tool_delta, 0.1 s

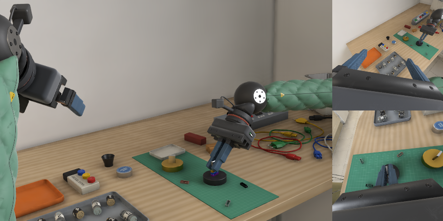R 96 422 908, -54 68 -49, -67 0 74, 7. L -209 157 635, 4 53 85, 93 29 -22, 110. Camera 467, -2 29 96, 100 5 0

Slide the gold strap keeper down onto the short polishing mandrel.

R510500491500500500499 L500500500500500500500
